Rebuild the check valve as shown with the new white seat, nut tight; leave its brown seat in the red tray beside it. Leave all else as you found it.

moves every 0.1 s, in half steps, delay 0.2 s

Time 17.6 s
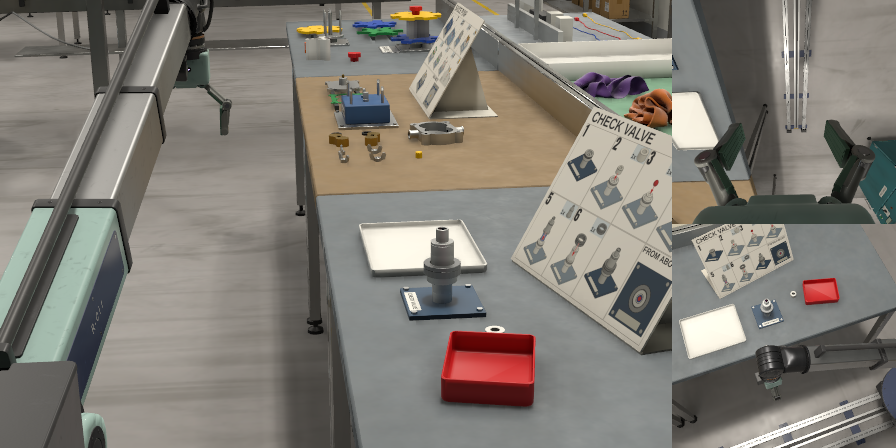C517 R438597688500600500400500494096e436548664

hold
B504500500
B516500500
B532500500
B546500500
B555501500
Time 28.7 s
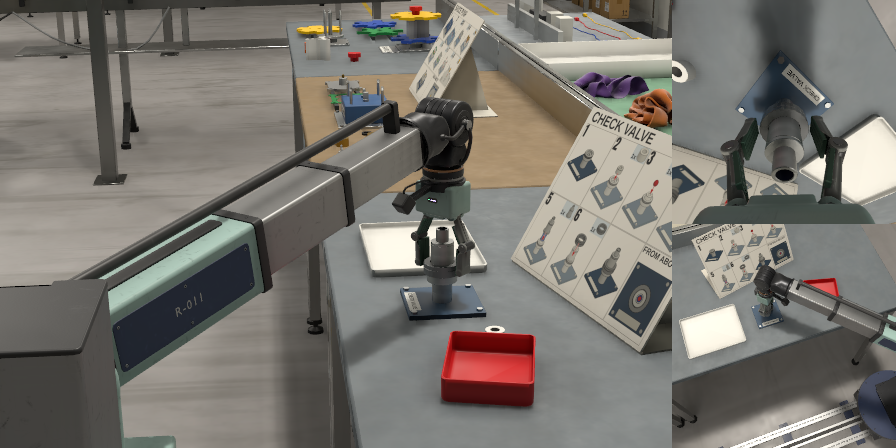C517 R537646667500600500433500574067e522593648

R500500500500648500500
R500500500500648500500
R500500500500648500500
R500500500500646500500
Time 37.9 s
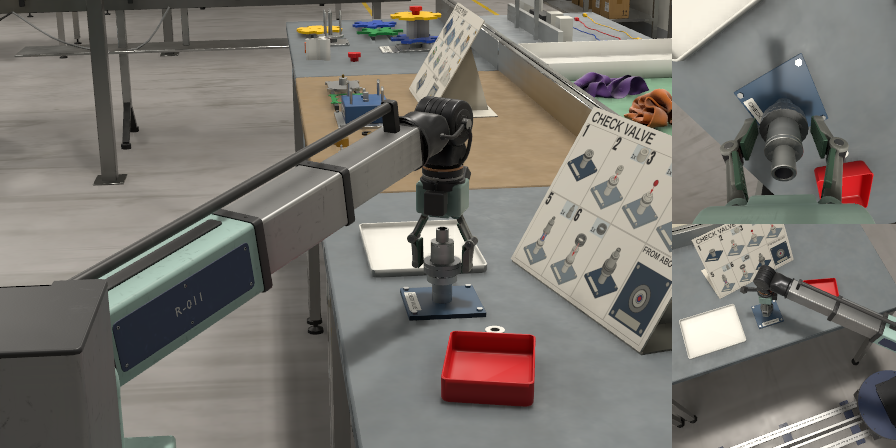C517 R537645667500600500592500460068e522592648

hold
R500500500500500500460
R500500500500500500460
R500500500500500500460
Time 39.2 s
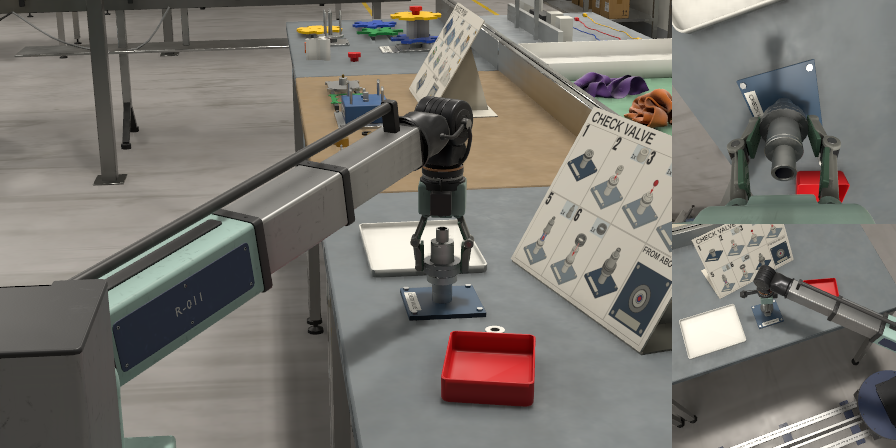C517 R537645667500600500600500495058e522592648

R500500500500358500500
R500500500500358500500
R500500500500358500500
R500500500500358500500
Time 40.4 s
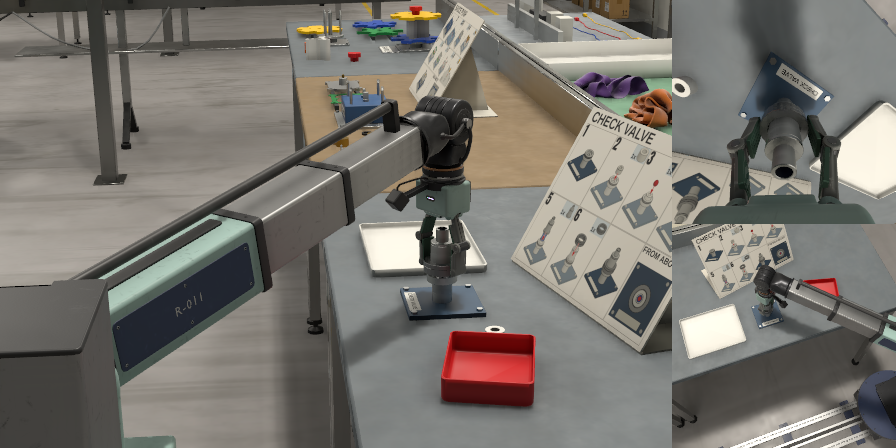C517 R537645667500600500429500571058e522592648

R500500500500358500500
R500500500500358500500
R500500500500358500500
R500500500500358500500
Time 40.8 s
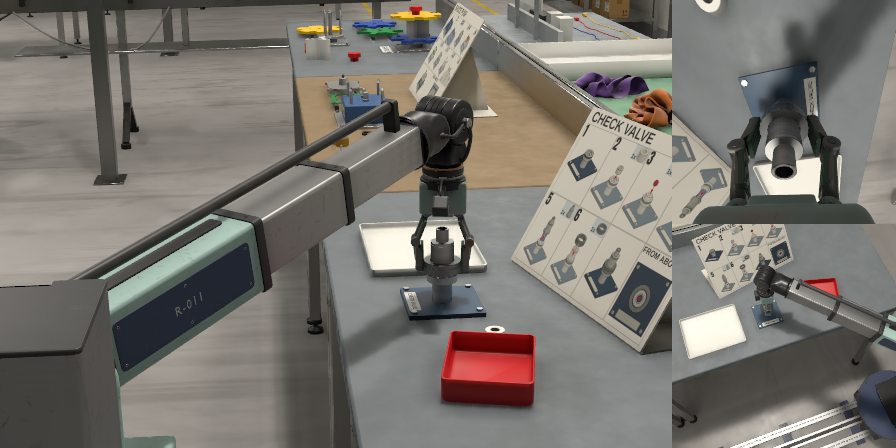C517 R537645667500600500400500498058e522592648

R500500500500358500500
R500500500500358500500
R500500500500358500500
R500500500500358500500
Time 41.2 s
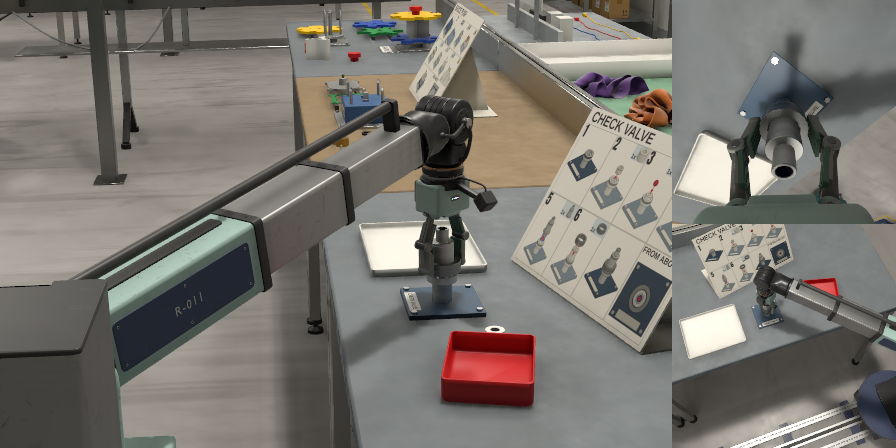C517 R537645667500600500432500427058e522592648

R500500500500358500500
R500500500500358500500
R500500500500370500500
R500500500500392500500
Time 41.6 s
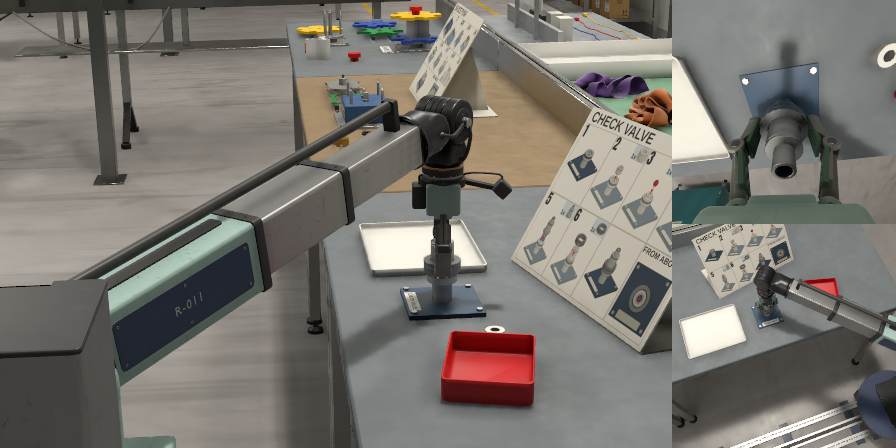C517 R537645667500600500506500400058e522592648

R500500500500426500510
R500500500500458500500
hold
hold
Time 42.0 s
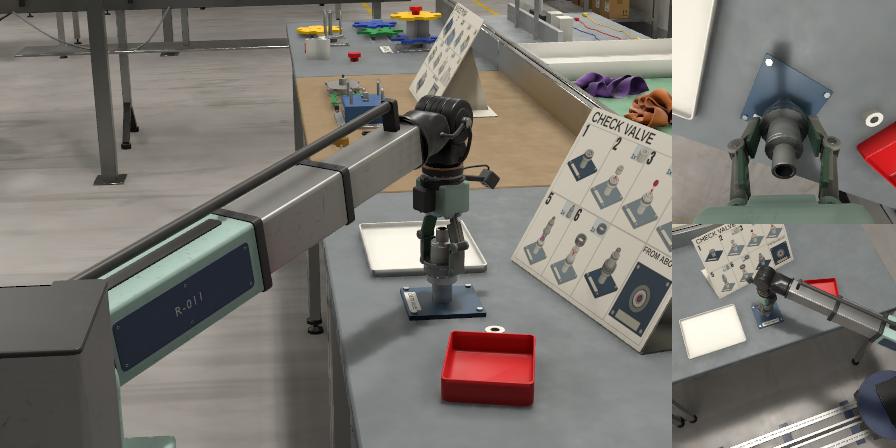C517 R537645667500600500560500420059e522592648

hold
hold
R500500500500546500500
R500500500500592500500
R500500500500630500500
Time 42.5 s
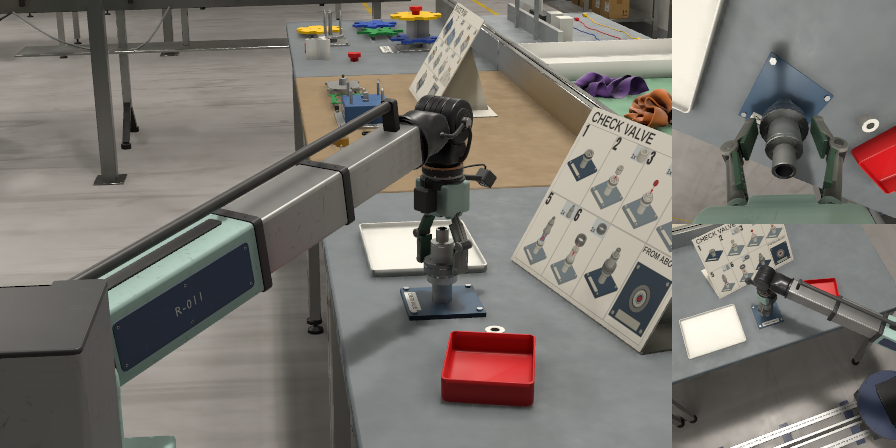C517 R537645667500600500563500423068e522592648

R500500500500642500500
R500500500500646500500
R500500500500646500500
R500500500500646500500
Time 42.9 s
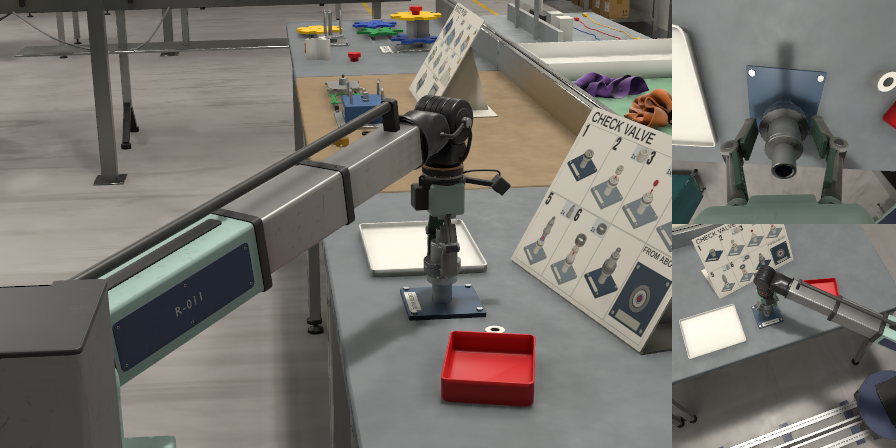C517 R537645667500600500509500400068e522592648

R500500500500646500500
R500500500500648500500
R500500500500648500500
R500500500500648500500
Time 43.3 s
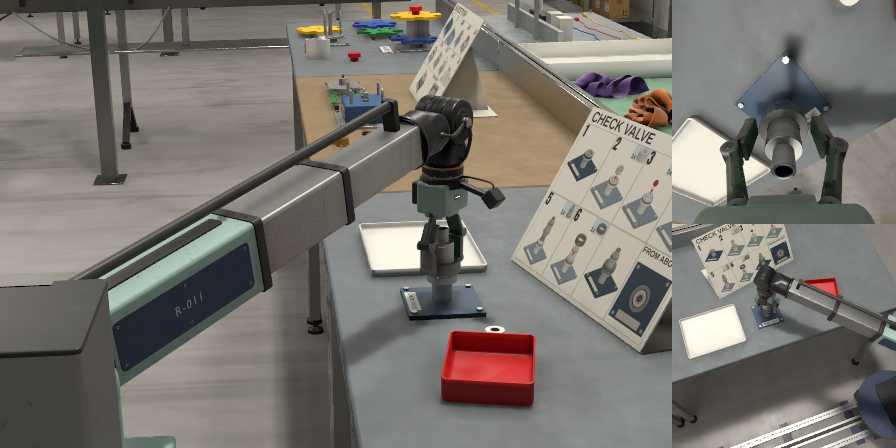C517 R537645667500600500433500426068e522592648

R500500500500646500500
R500500500500646500500
R500500500500646500500
R500500500500646500500
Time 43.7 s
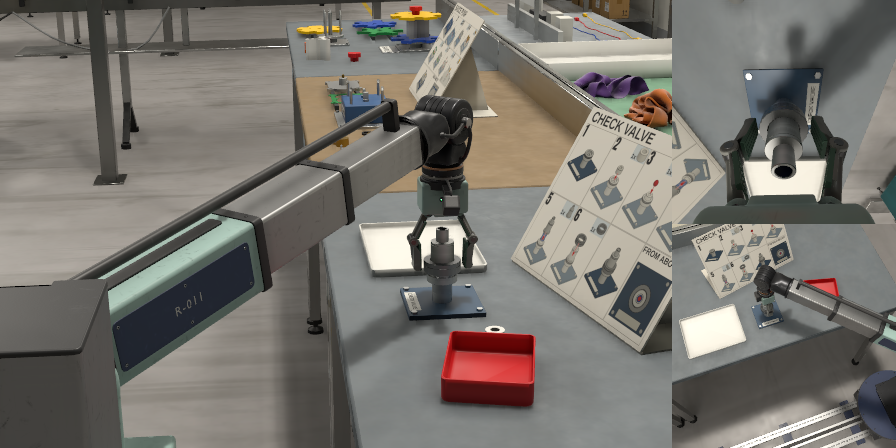C517 R537645667500600500400500501068e522592648

R500500500500646500500
R500500500500646500500
R500500500500648500500
R500500500500648500500
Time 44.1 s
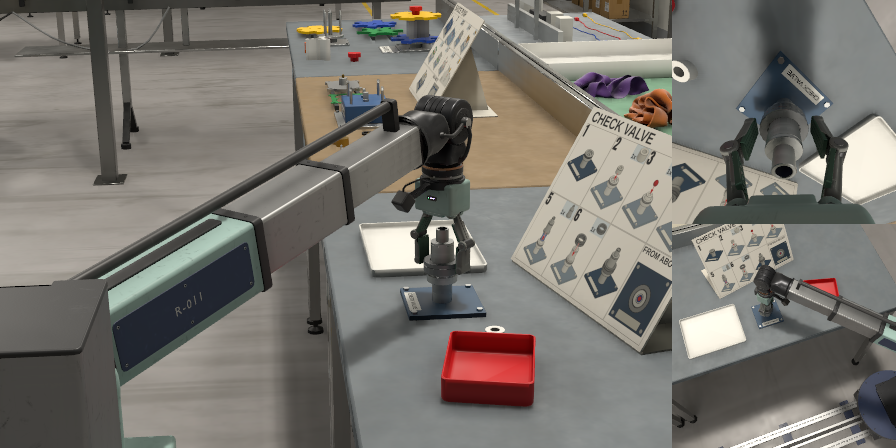C517 R537645667500600500433500574068e522592648

R500500500500648500500
R500500500500646500500
R500502500500646500500
R500502500500646500500
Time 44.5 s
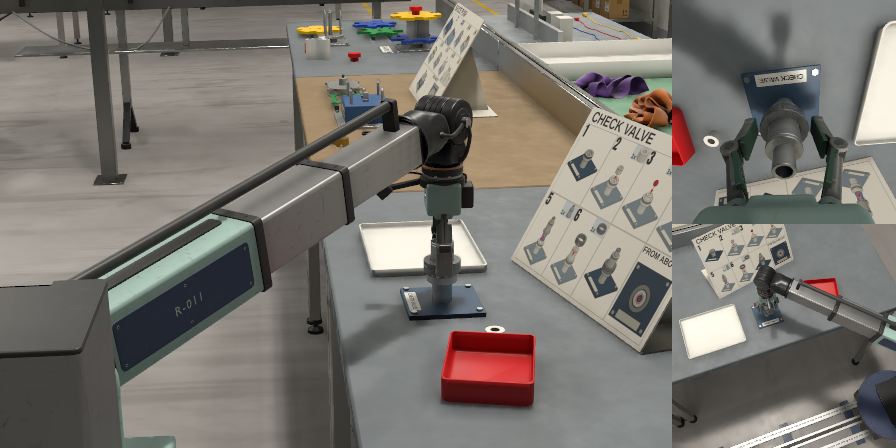C517 R537645667500600500510500599068e522592648

R500500500500646500500
R500500500500646500500
R500500500500646500500
R500500500500648500500
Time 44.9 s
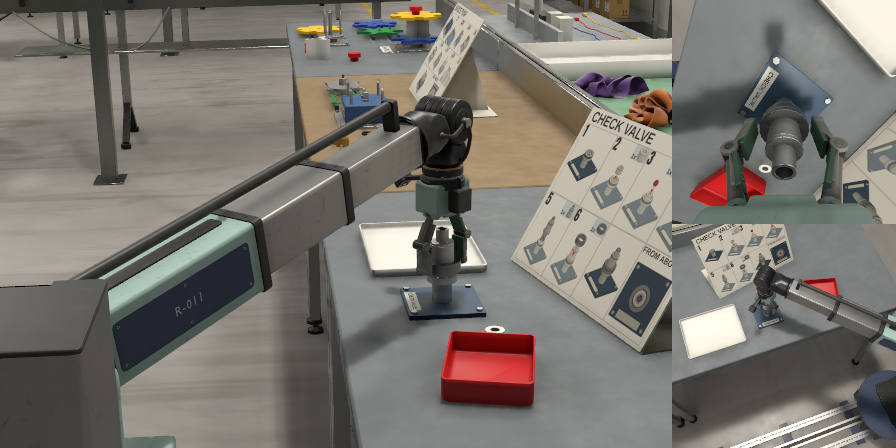C517 R537645667500600500580500560068e522592648

R500500500501640499500
R500500500501600499500
R500500500500556500500
hold
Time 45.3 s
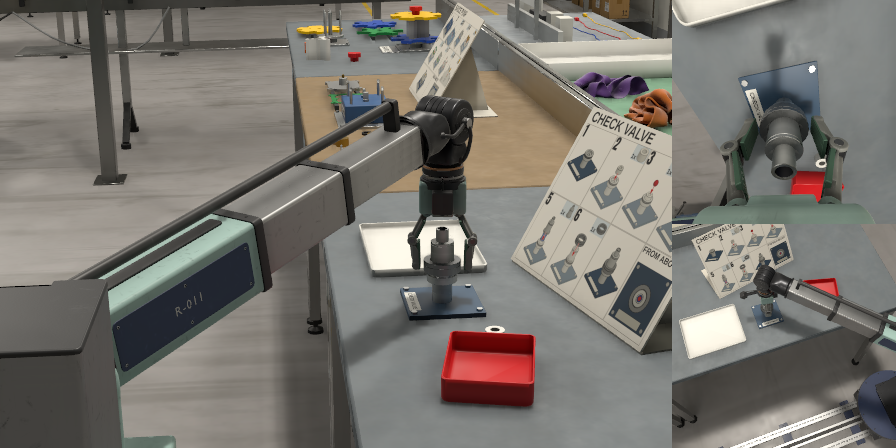C517 R537645667500600500598500481068e522592648

hold
hold
hold
R500500500500500500460
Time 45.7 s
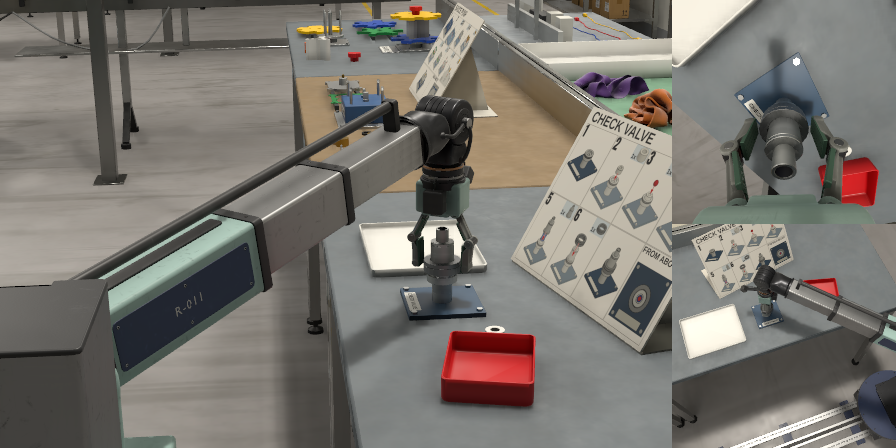C517 R537645667500600500591500458068e522592648

R500500500500500500460
R500500500500500500460
R500500500500500500460
R500500500500500500490
R500500500500500500490
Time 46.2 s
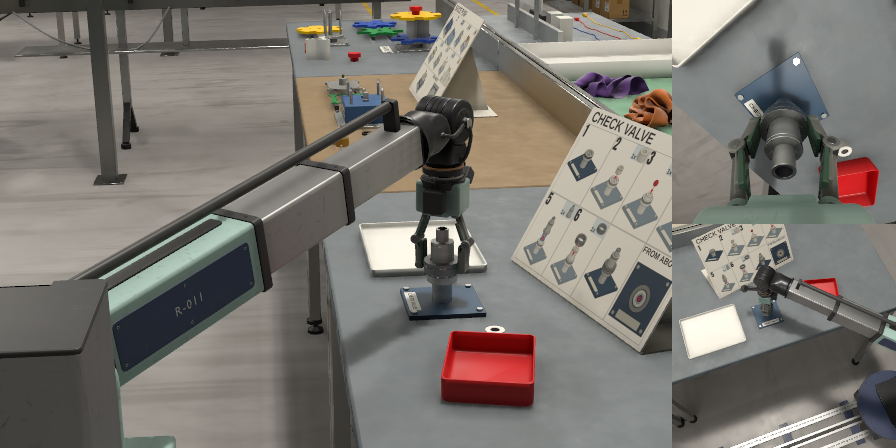C517 R537645667500600500591500458057e522592648

R500500500500476500490
R500500500500434500500
R500500500500396500500
R500500500500374500500
R500500500500368500500
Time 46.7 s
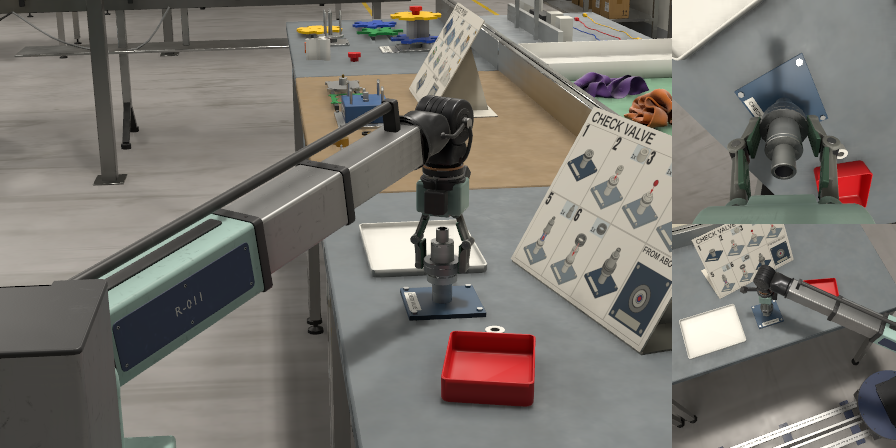C517 R537645667500600500595500469057e522592648

R500500500500364500500
R500500500500364500500
R500500500500362500500
R500500500500364500500
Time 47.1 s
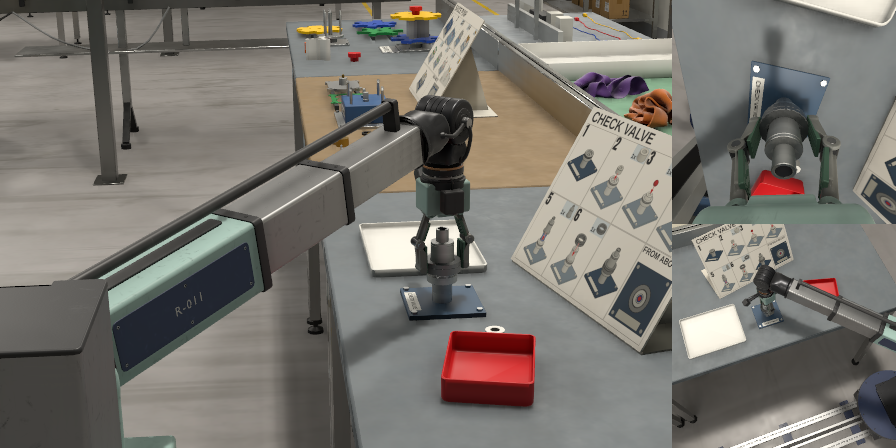C517 R537645667500600500592500540057e522592648

R500500500500362500500
R500500500500364500500
R500500500500362500500
R500500500500364500500
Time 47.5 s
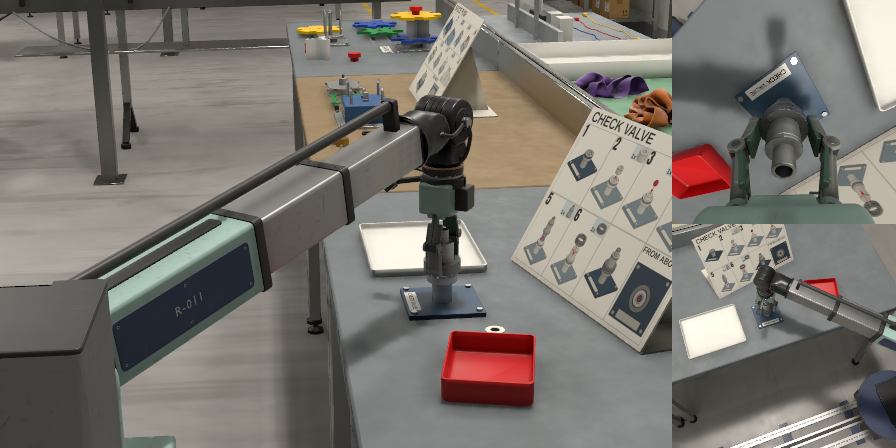C517 R537645667500600500537500593057e522592648

R500500500500364500500
R500500500500364500500
R500500500500362500500
R500500500500362500500
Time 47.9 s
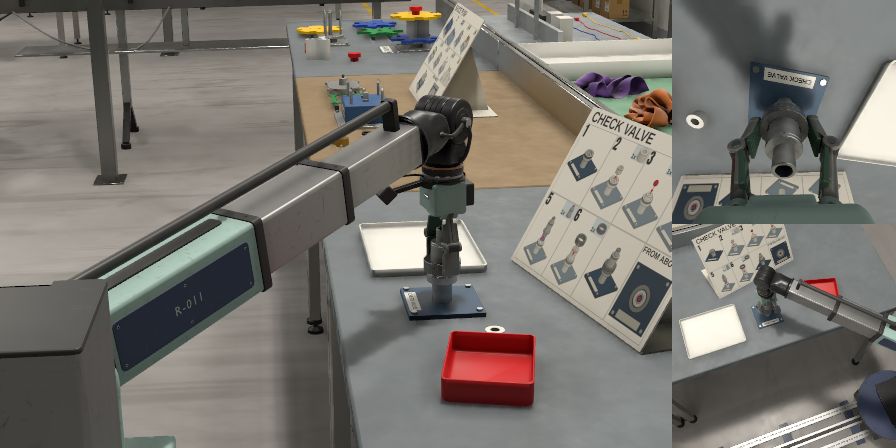C517 R537645667500600500462500592057e522592648

R500500500500362500500
R500500500500364500500
R500500500500364500500
R500500500500364500500
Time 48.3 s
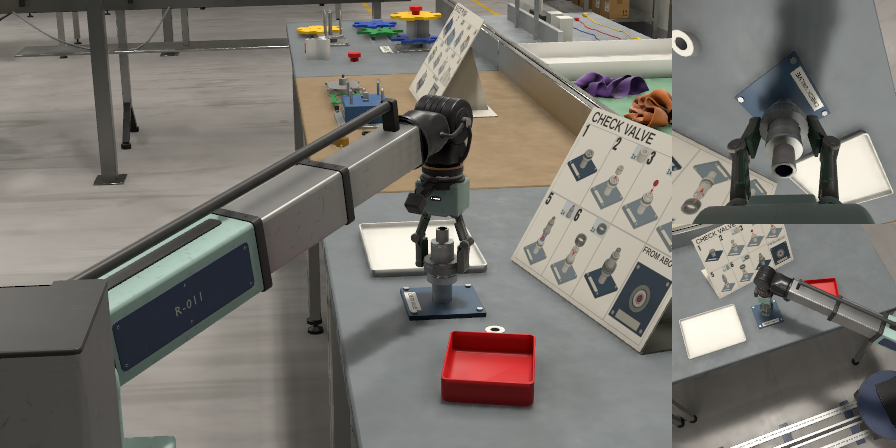C517 R537645667500600500408500539057e522592648

R500500500500362500500
R500498500500386500500
R500494500500428500500
hold
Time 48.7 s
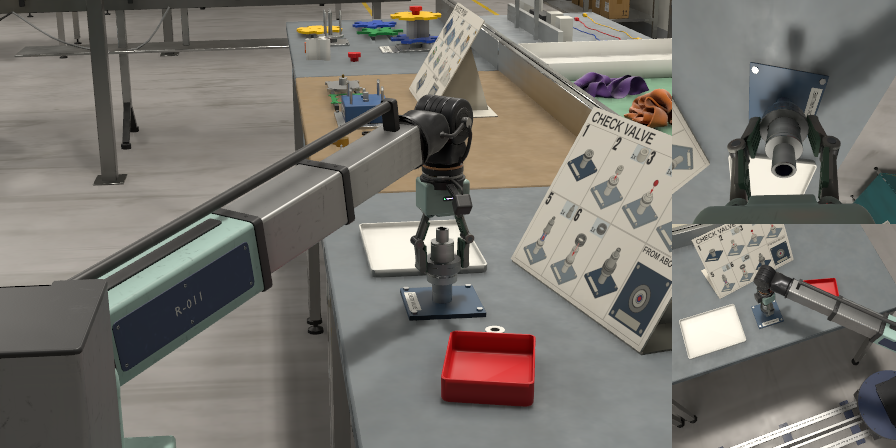C517 R537645667500600500407500463057e522592648

R500494500
hold
hold
hold
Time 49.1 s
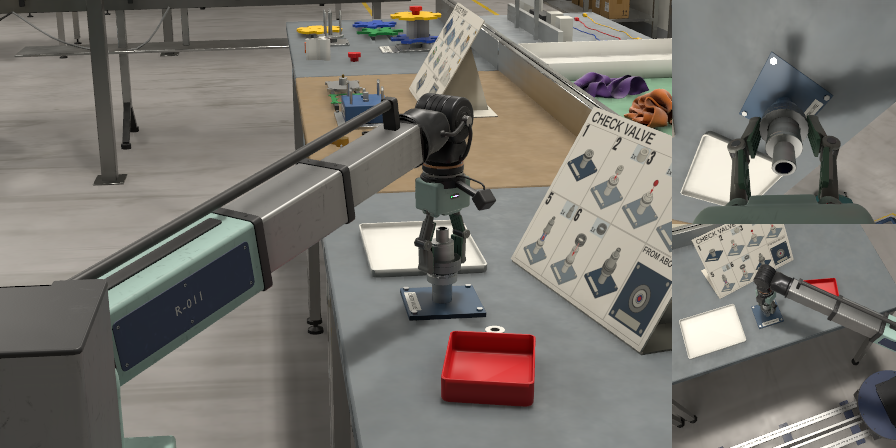C517 R537644667500600500423500436057e522591648

hold
hold
R499498499
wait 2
R500482500500504500500
R500464500500510500500
R500434500500518500500
R500412500500526500500
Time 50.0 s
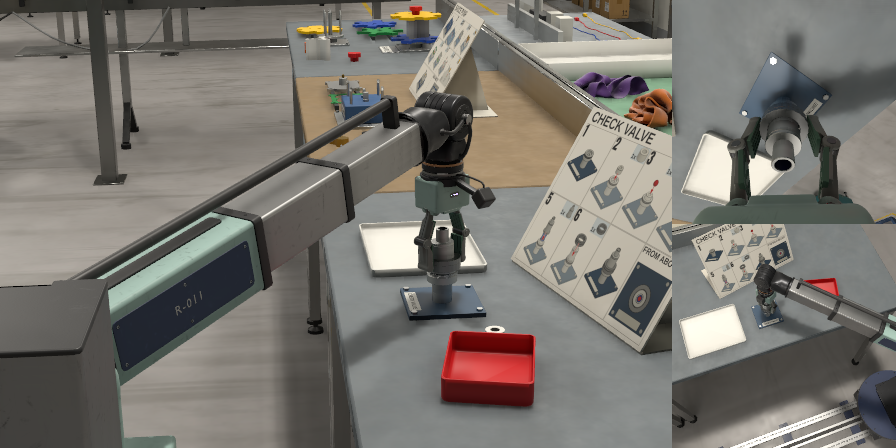C517 R537643667500600500422500437057e522591648

R498400509500532500500
R495404520500536500500
R490436544499540501500
R484472566499542501500
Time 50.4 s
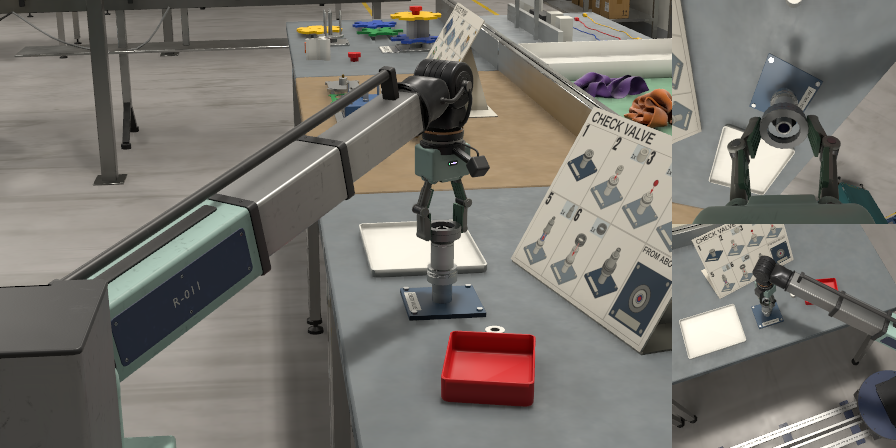C517 R537629668500600501414500449057e522580648

R479512589500544500500
R475534606500544500500
R471550616500544500500
R471556622500544500500
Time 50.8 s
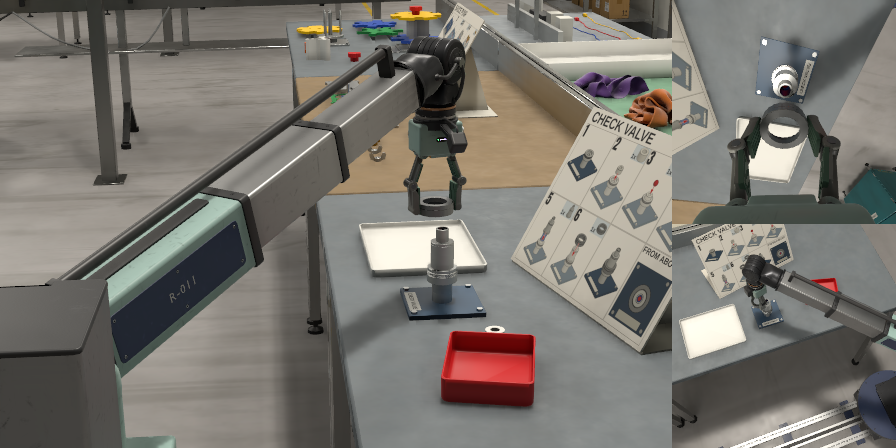C517 R534625679500600500404500471057e521573657

R470558623500544500500
R470560623500544500500
R470560623500544500500
R470560623503544500500
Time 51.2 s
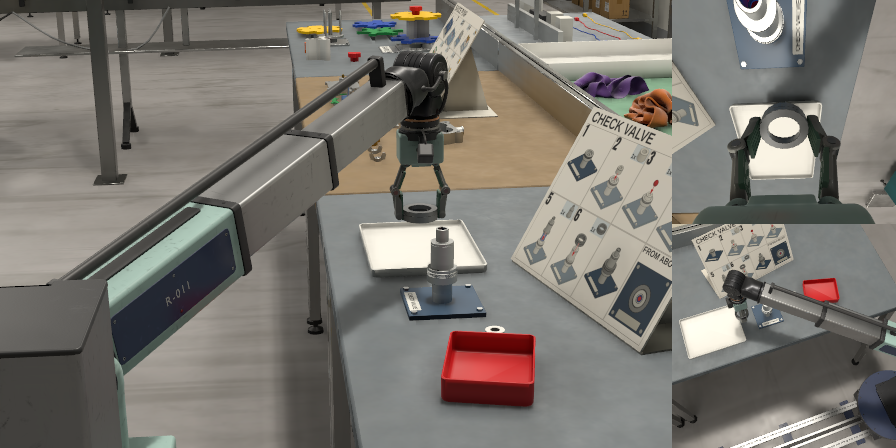C517 R530634699500600499400500496057e517581676

R472554615503546500500
R475552603503546500500
R478552590500542500500
R480556582500534500500
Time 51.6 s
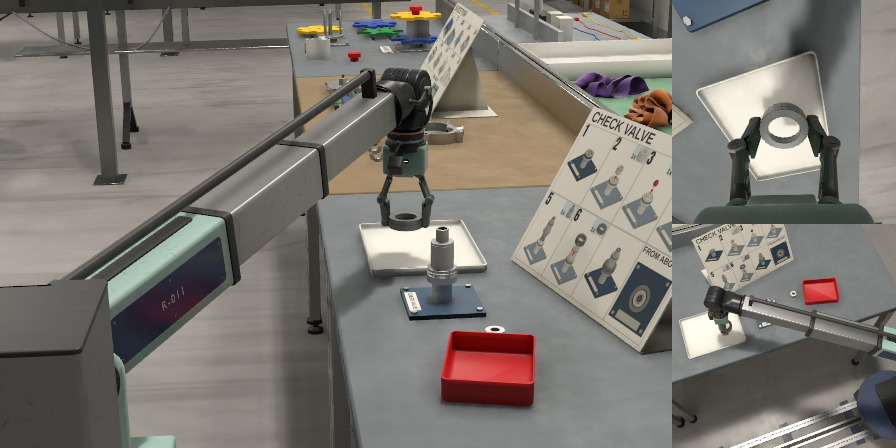C517 R525644719500600500402500522057e514589695

R484560566500526500500
R488558546500520500500
R493548526
R496534510
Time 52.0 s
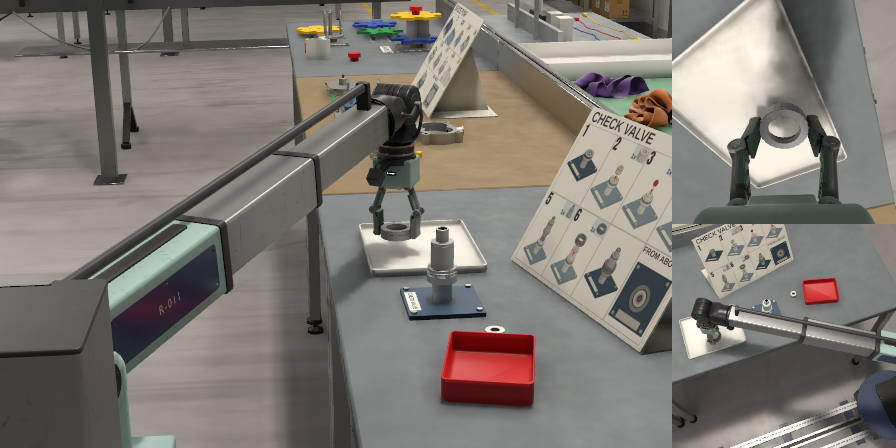C517 R522653732500600500408500540057e511597708

R500518503
hold
R500502500
hold
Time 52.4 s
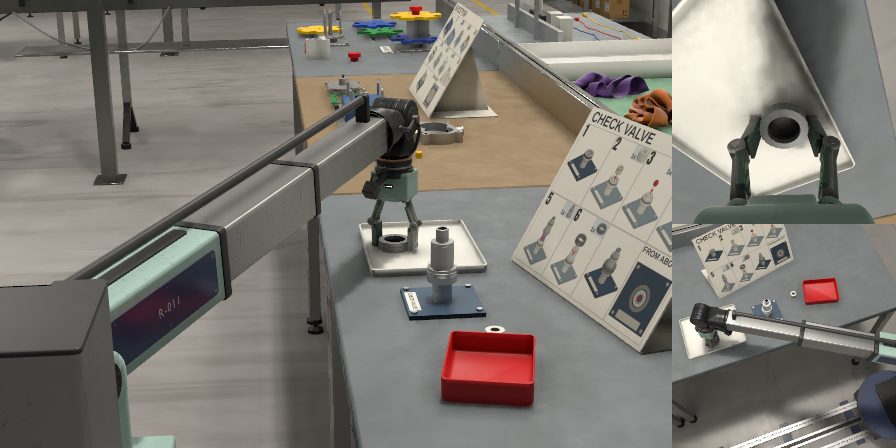C517 R521659734500600500410500544057e511603711

hold
hold
R500502500500502500515
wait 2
R500500500
hold
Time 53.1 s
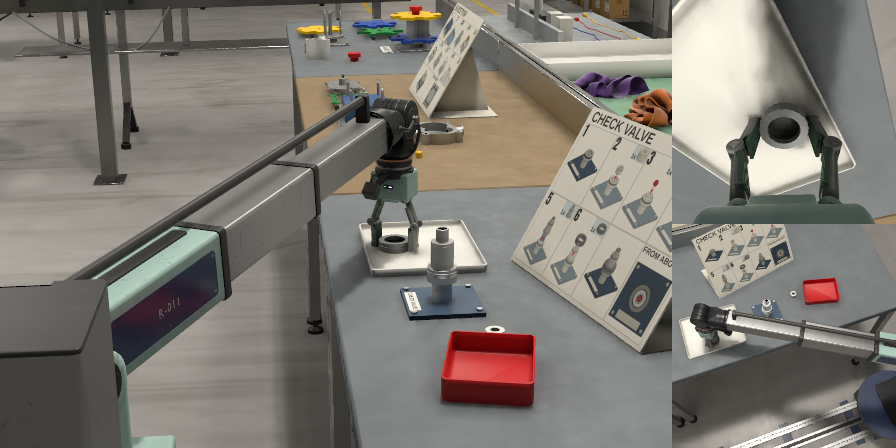C517 R521659734500600500410500544066e511604711

hold
R500484500
R500464500
R501430496
R504404487500500500482
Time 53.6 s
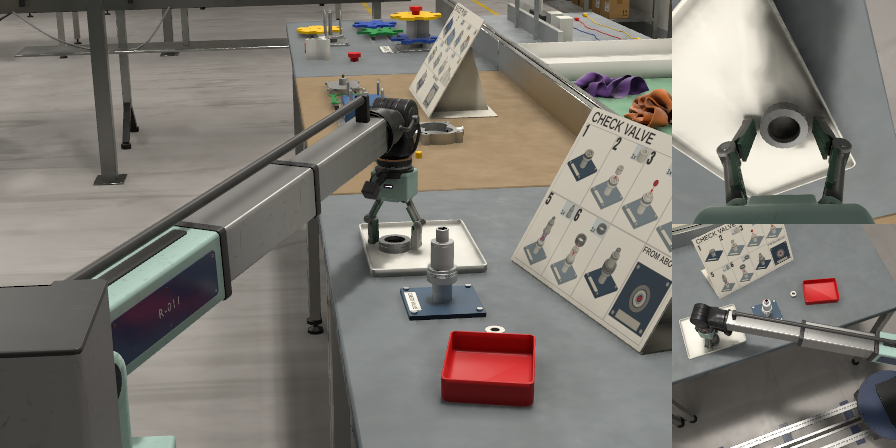C517 R521658734500600500410500544072e511603711

R507402468500508500500
R513418450500516500500
R516440434500530500500
R519456425500538500500
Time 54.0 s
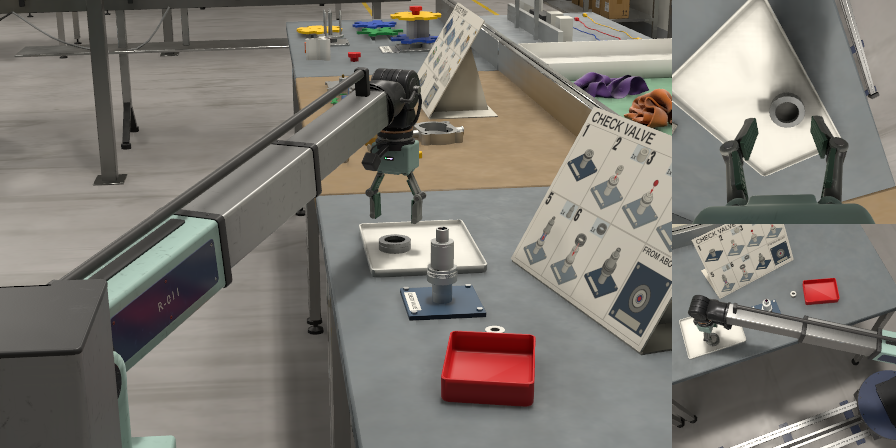C517 R522644731500600500411500546059e511592710

R519462413500546500500
R523466402500548500500
R524466395500548500500
R527464392500548500500
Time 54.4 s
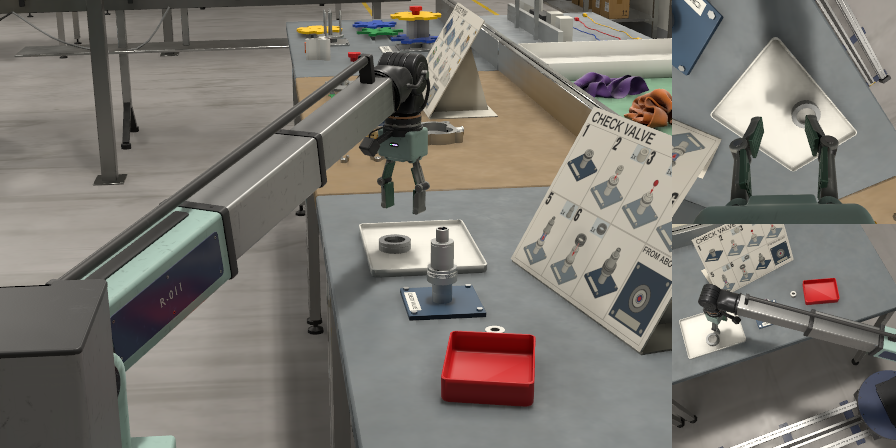C517 R525636718500600500423500564054e513584698

R527466392500548500500
R525466394500548500500
R525464394500548500500
R525464394499548501500
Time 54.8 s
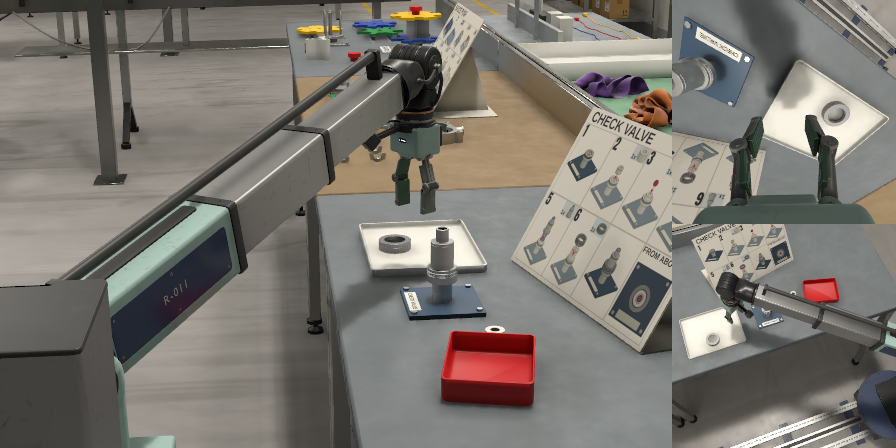C517 R529630701500600500444500583054e516579682

R527468395499548501500
R524470401499548501500
R521478411499548499500
R517492424499546499500
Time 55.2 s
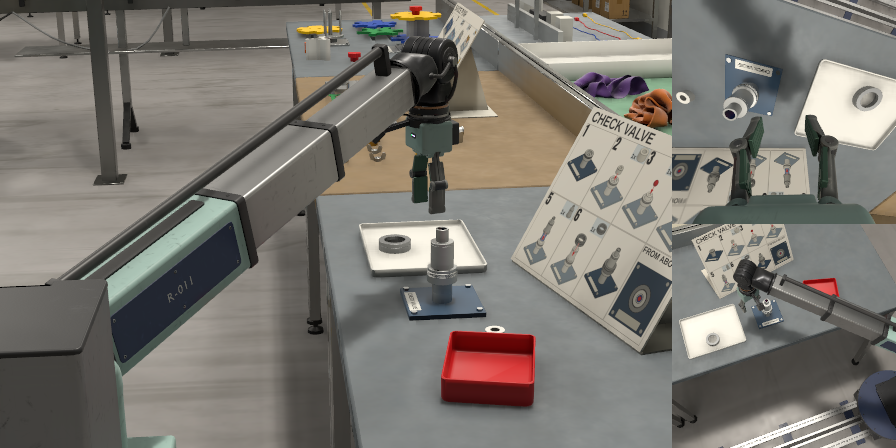C517 R534624683500600500468499595054e520574665

R515530435499534499500
R514566445
R509592463
R506594481
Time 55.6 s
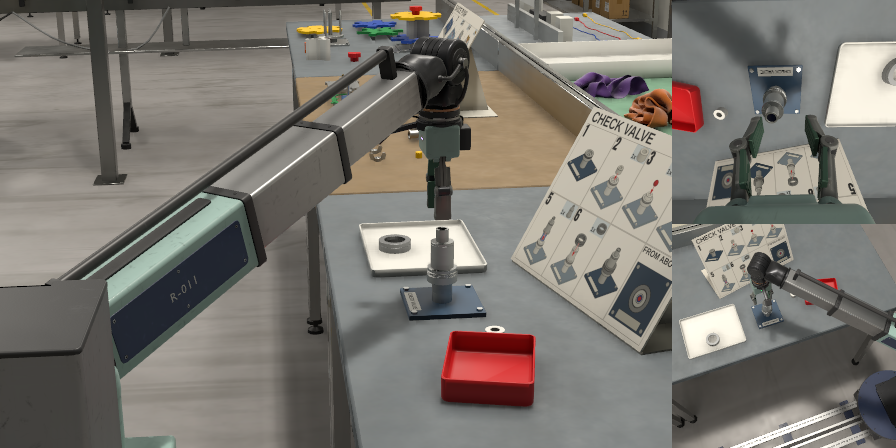C517 R536625671500600500492500600054e522573652

R503574494
R500552500
R500528500
hold
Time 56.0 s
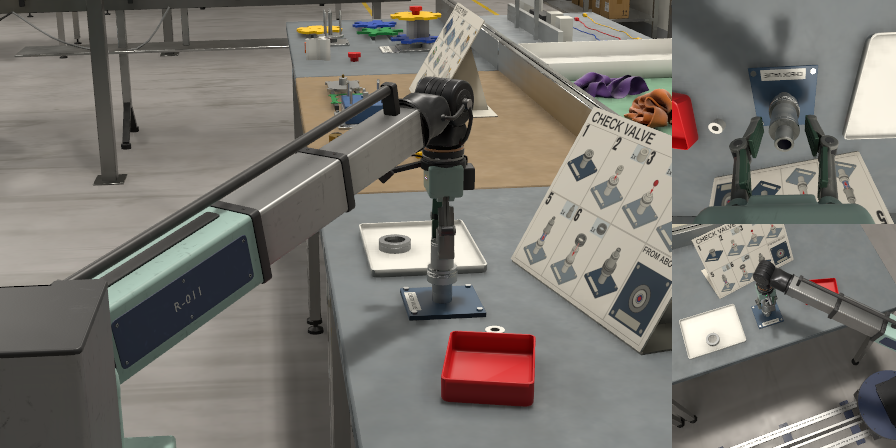C517 R537639667500600500493500600054e522586648

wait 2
R500500500500500500460
R500500500500500500460
R500500500500500500460
hold
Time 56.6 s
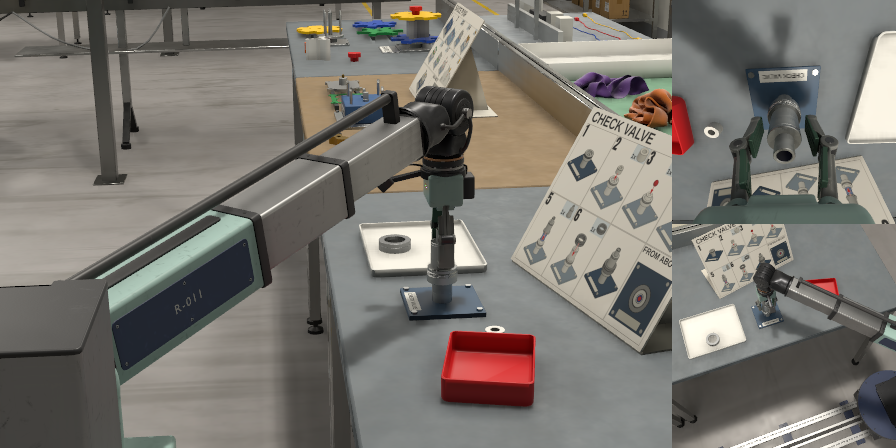C517 R537641667500600500493500600054e522589648

R500500500500500500462
hold
R500498500
R500484500
R500466500
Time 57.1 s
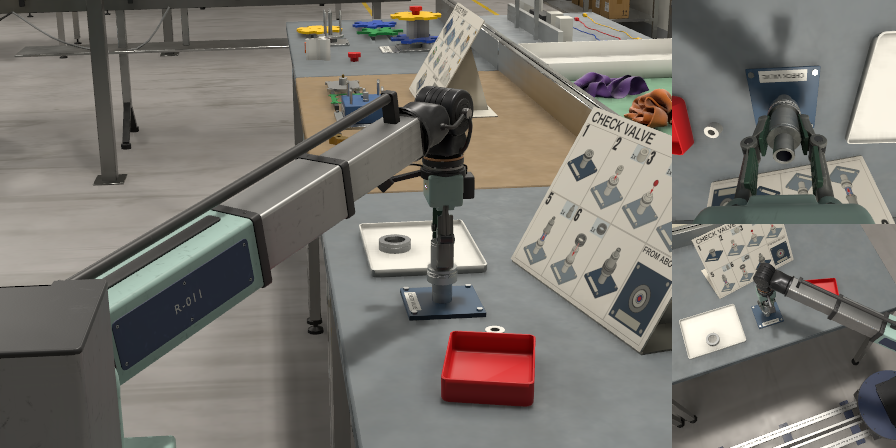C517 R537641667500600500493500600036e522589648

R500436500
R499414501
R501404514
R500412533
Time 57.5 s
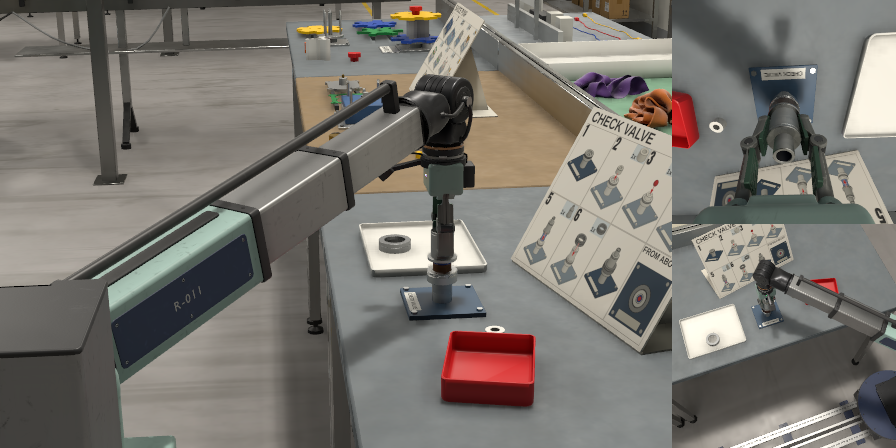C517 R537635667500600500493500600036e522585648

R505448566
R508488596
R511524617
R510544627
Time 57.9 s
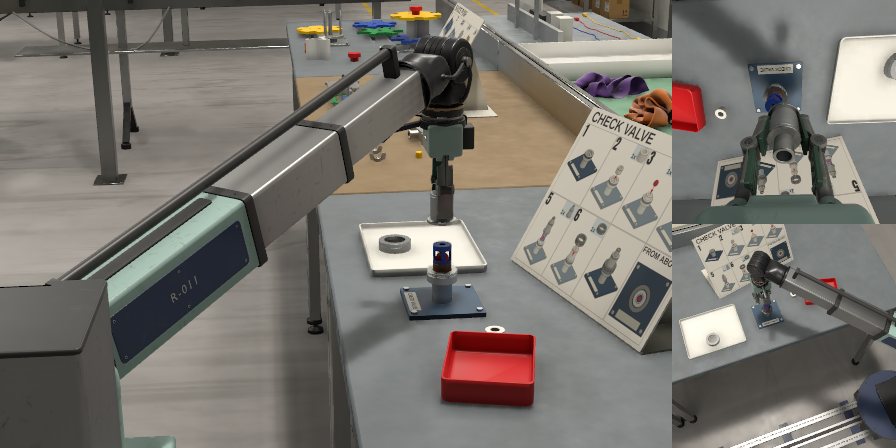C517 R538623674500600500493500600036e523573653

R509552628
R510554627
R509554628
R510554627
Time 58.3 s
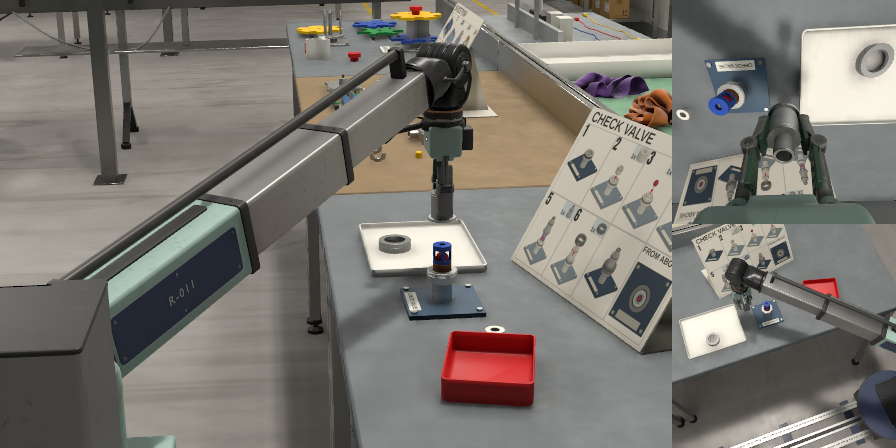C517 R539630694500600499493501600036e525577672

R509554628
R510556627
R510562624
R508568614
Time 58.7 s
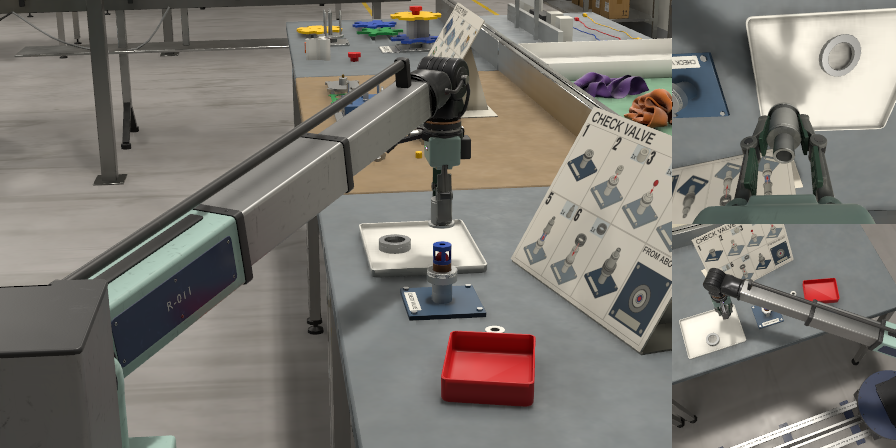C517 R541639715500600499493501600036e528585692

R505566588
R505562558
R503548530
R501534511
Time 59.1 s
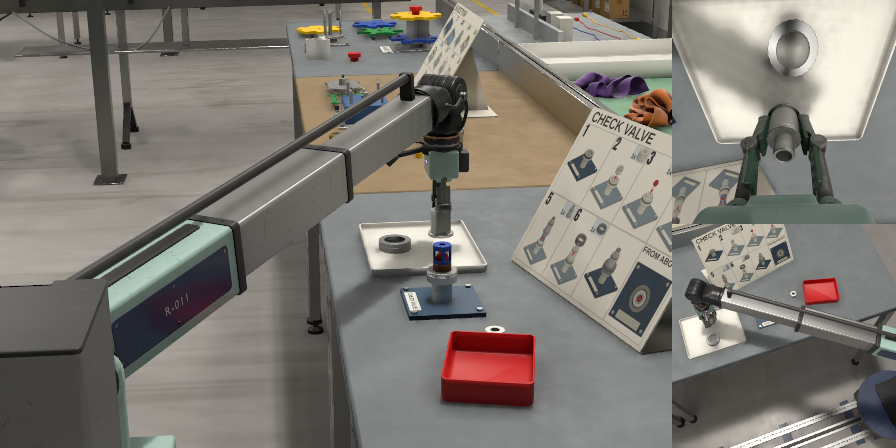C517 R542650733500600499493501600036e530594710

hold
R499506499
hold
R500500500
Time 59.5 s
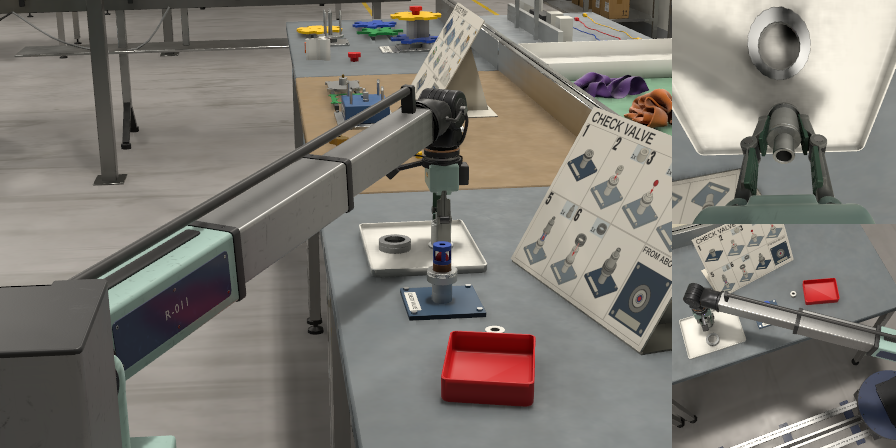C517 R543655735500600500493500600036e530600714

hold
hold
hold
R500500500500500500518
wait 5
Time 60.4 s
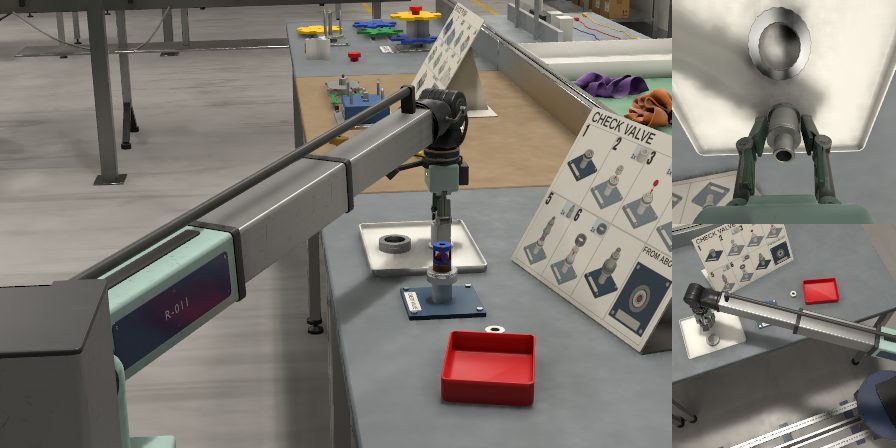C517 R543655735500600500493500600053e530600714

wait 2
R500484500
R500464500
R500428500
R500402492500500500491
